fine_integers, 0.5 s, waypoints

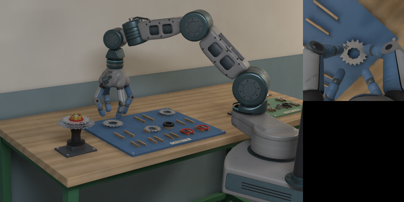R 649 -26 56, 0 0 -100, 85 -53 0, 63, tips 0 -41 157, 41 0 157, 0 41 158, -41 0 158. Base. Camera -258 1447 605, 44 -85 -28, -88 -47 5
64930,-2575,5582,-27487,-15166,28,6291,0,-4088,15735,4079,0,15739,0,4103,15759,-4101,0,15751,0,0,0

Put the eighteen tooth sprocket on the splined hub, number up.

64980,-2533,2550,-27545,-15086,30,6326,0,-4109,15693,4126,0,15695,0,4140,15702,-4118,0,15708,9,0,3
